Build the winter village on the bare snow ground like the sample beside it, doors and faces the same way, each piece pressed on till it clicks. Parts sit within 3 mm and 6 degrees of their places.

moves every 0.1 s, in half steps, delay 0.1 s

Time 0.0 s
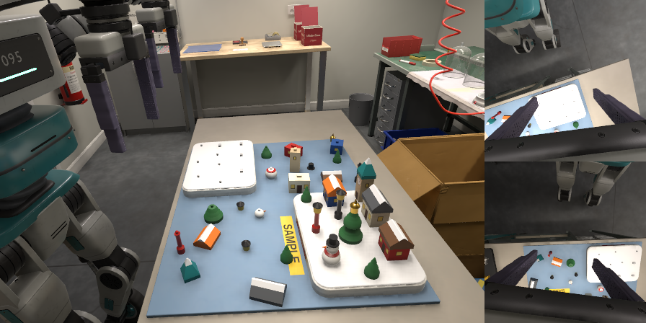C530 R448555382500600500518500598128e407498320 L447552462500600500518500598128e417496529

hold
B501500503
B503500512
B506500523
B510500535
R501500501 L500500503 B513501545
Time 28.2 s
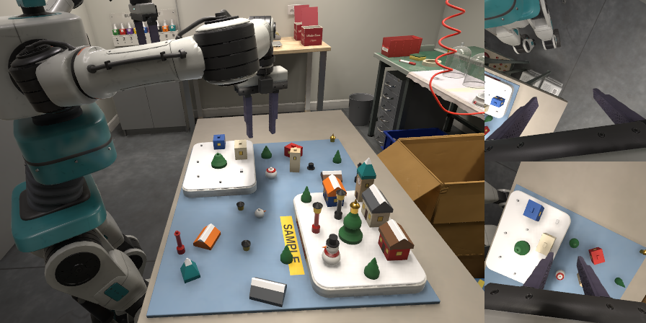C530 R511590448498600505598501517055e494519372 L420552526500600500445500584128e351496554

R559506519497564497500
R557510518497564497500e504496542
R556516517497564500500
R551522515497562500500
R544530514497560500500
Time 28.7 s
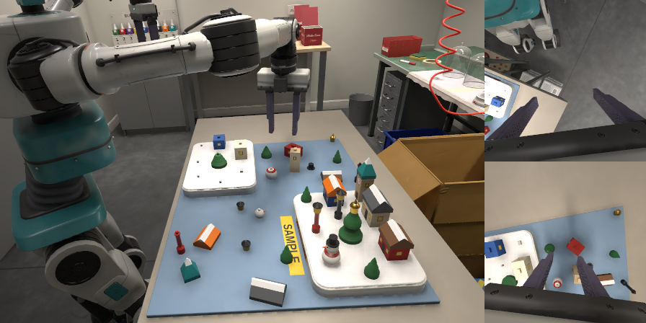C530 R526594453500600502590501457055e495520384 L420552526500600500445500584128e351496555

R533532512499552499500
R520530508499542499500
R510526504499530499500
R504520501500520500500
R501510499500510500500
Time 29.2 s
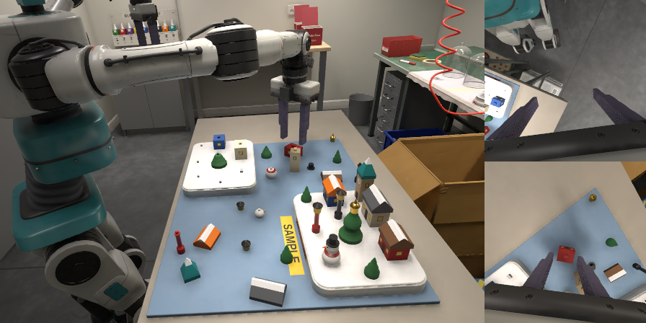C530 R531601455500600500570500429055e495523390 L420552526500600500445500584128e351496555

hold
hold
hold
R500510500
R501524499
R501534499500502500500
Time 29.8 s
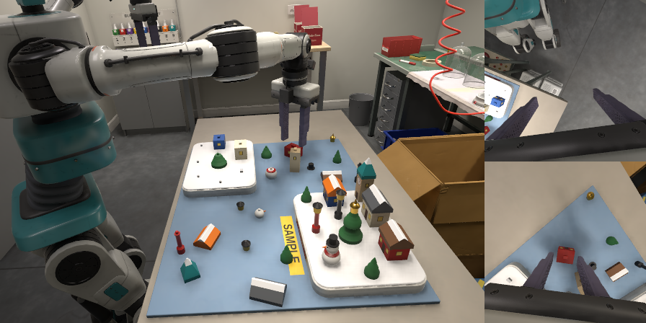C530 R531603454500600500568500427055e495525390 L420552526500600500445500584128e351496555

R500536500
R500530500
R501520501500500500460
R501508501500500500460
R500502500500500500460
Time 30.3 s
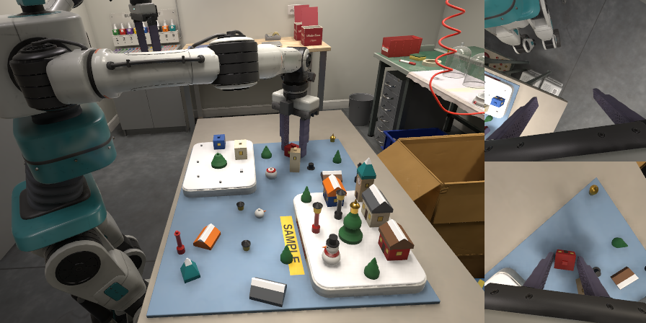C530 R532611454500600500568500426055e495528391 L420552526500600500445500584128e351496555

hold
hold
R500500500500500500460
R500498500500498500500
R499486499500486500500
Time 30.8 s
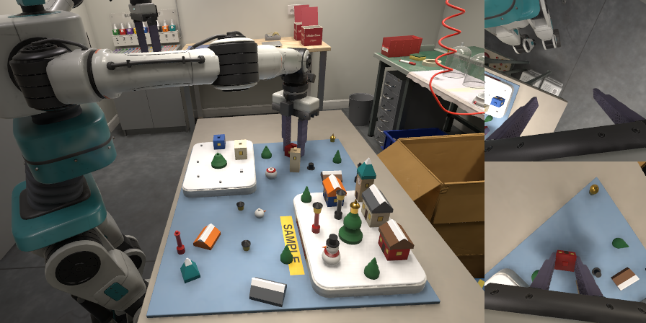C530 R532611454500600500568500426041e495528391 L420552526500600500445500584128e351496555

R496472499500474500500
R490462493500456500500
R481460485500442500500
R471464478500436500500
R465472473500434500500
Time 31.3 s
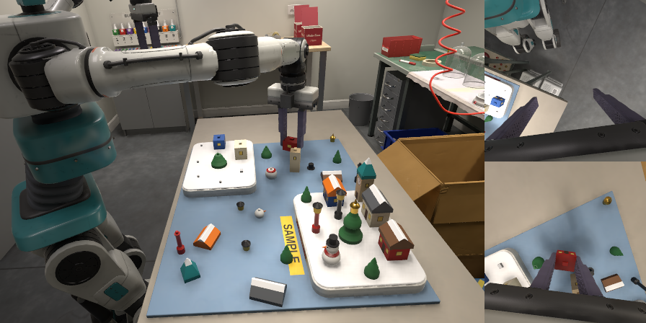C530 R529602452501600500590500457041e495524384 L420552526500600500445500584128e351496555

R461482472499434501500e499484460
R459488470499434501500e497488459
R459492470500434503500e496492458
R458494469500434503500
R457498467499434501500
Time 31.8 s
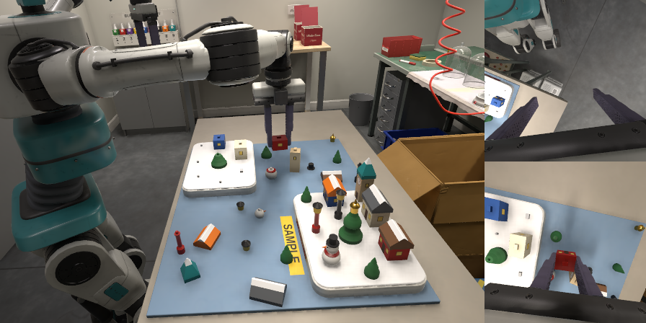C530 R518598444500600501598500520041e494521372 L420552526500600500445500584128e351496555

R458498469500434500500
R458500469499434501500
R458502469499434501500
R458502469499434501500
R458502469499434501500
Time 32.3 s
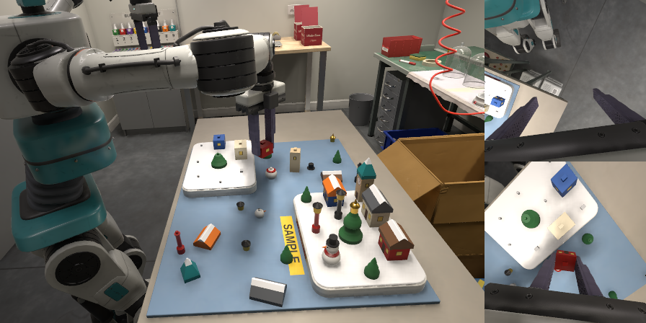C530 R507598436500600500571500570041e492521363 L420552526500600500445500584128e351496555

R458502469500434500500
R459504470500436500500e489498471
R464506474499442501500e491498475
R470506480499452501500e492502479
R481508485499466501500e494502483
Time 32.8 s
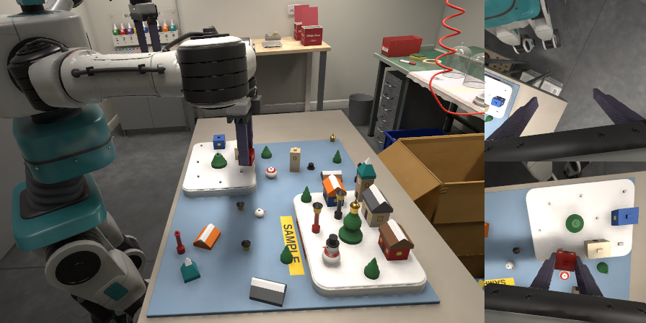C530 R496599428500600500518500598041e489522354 L420552526500600500445500584128e351496555

R490508490499480501500
R494504497500490500500
R497502500500496500500
hold
hold
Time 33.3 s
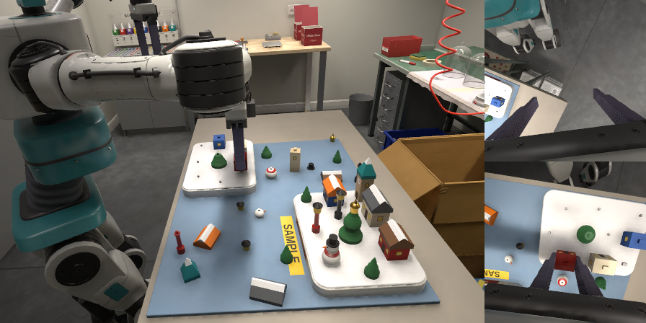C530 R493600426500600500499500600041e488522352 L420552526500600500445500584128e351496555

R501504499
R501510499
R501512499
R500512500
R500512500
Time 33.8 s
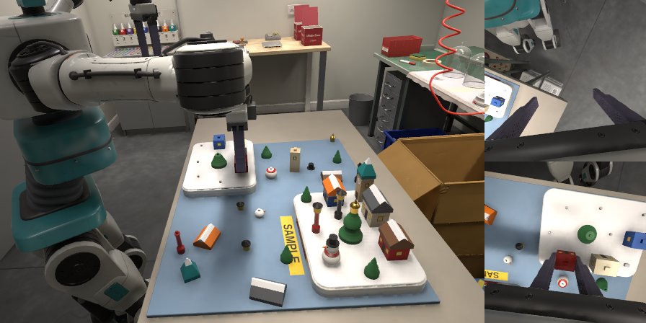C530 R493602426500600500500500600041e488523352 L420552526500600500445500584128e351496555

R500512500
R500512500
R500512500
R500516500
R501520499
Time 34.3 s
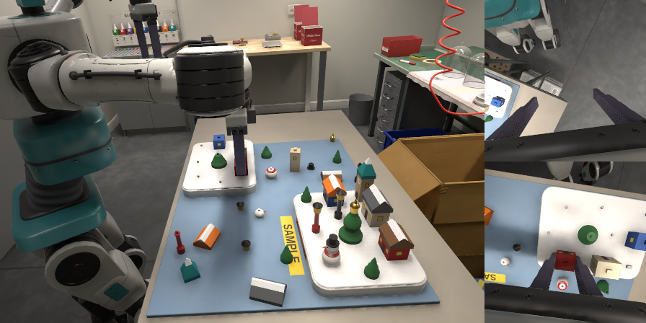C530 R493604426500600500500500600041e489524352 L419552526500600500445500584128e351496555

hold
hold
R500510500
R500502500500500500510
R500500500
hold
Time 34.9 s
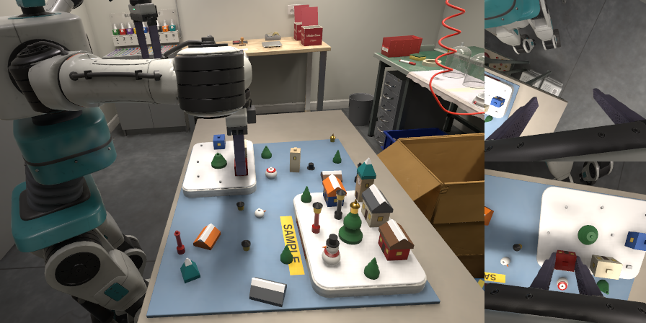C530 R493604426500600500500500600041e488524352 L420552526500600500445500584128e351497555

hold
hold
hold
R500496500
R500480500500500503500
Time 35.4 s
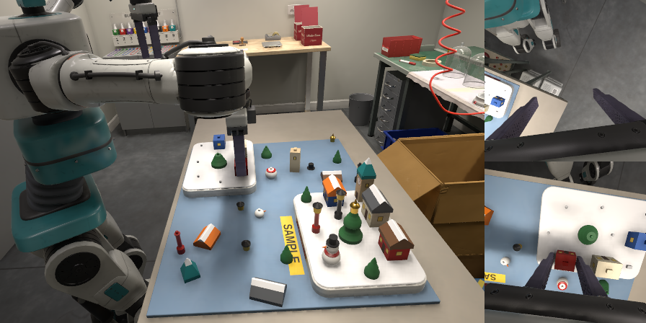C530 R493604426500600500500500600051e488524352 L420552526500600500445500584128e351496554

R506464500
R530456500500500506500
R554458504500500508500
R568478506500500511500
R569502505499500510493
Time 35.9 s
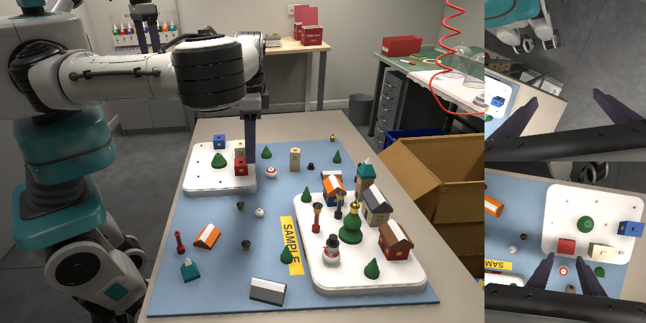C530 R501595426495600500500500600051e488522352 L420552526500600500445500584128e351496554

R555522503499500507500
R535534500500500506500e508508518
R517534499e505504513
R507526501500500500500
R501512501500500500500
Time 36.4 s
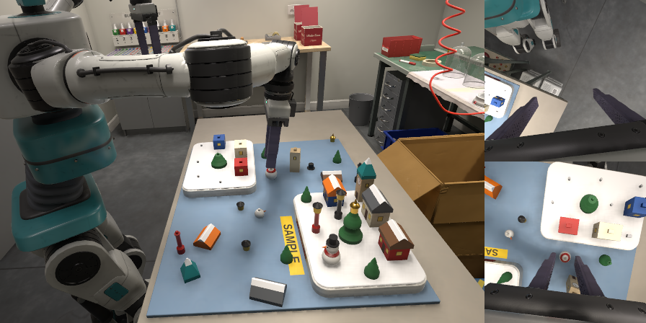C530 R512602427488599500500500600044e491524358 L420552526500600500445500584128e351497555

hold
hold
R500512500
R500526500
R500534500
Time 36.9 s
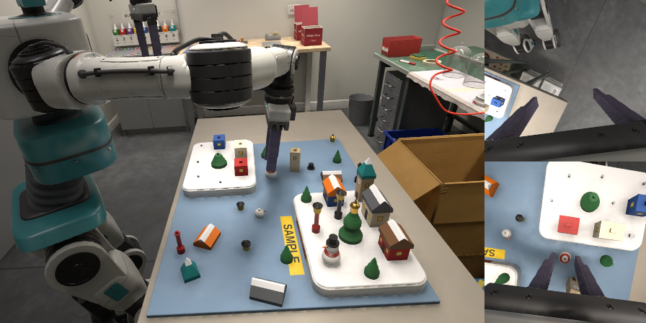C530 R512604427488599500500500600044e491524359 L420552526500600500445500584128e351496554

R500536500
R500530500
R499522499500498500500
R500510500
hold
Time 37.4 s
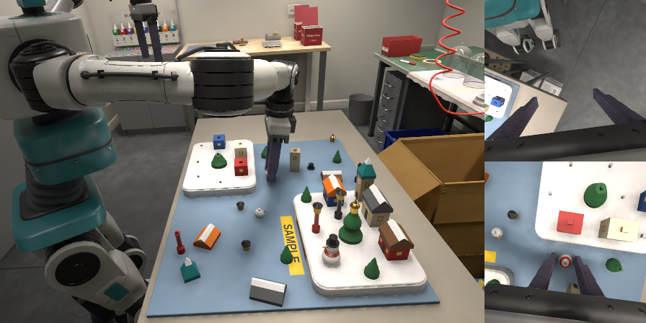C530 R512612427488599500499500600044e491527360 L420552526500600500445500584128e351496554

hold
R500500500500500500460
R500500500500500500460
R500500500500500500460
R500500500500500500462
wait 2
R500496500
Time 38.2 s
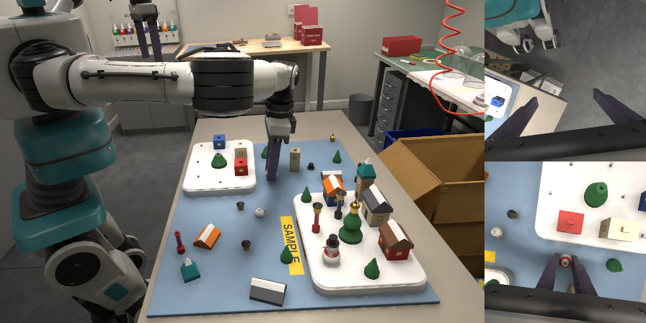C530 R512612427488599500499500600029e491527360 L420552526500600500445500584128e351496555

R497476500
R493450499
R477426498
R456414497
R429428494
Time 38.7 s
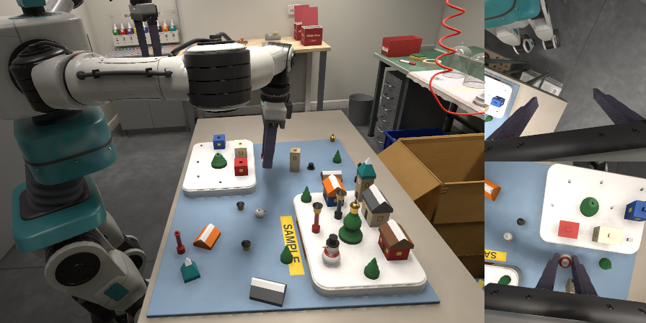C530 R507597426488599500499500600029e490523356 L420552526500600500445500584128e351496555

R409452489e486480471
R396476488e486486471
R392492489
R389508489
R394518491
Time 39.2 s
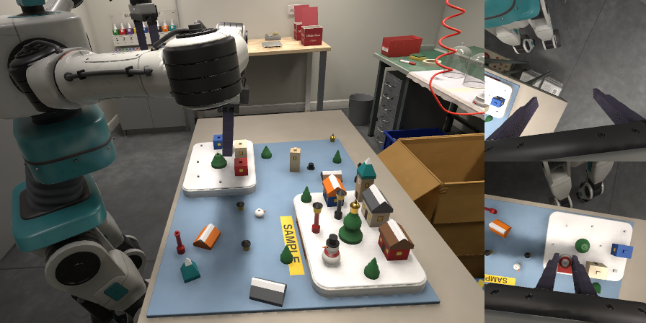C530 R479590423489599500499500600029e487520348 L420552526500600500445500584128e351496555

R412534491
R435546494
R462542497
R484532499
R494518500
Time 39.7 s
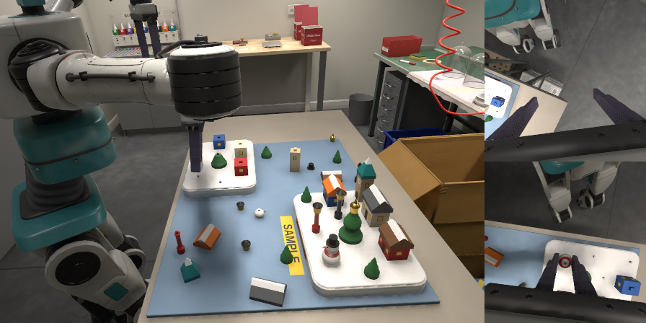C530 R464599422488599500499500600029e487523349 L420552526500600500445500584128e351496555

R499508501
R500504500
hold
hold
hold
R500506500e500494503
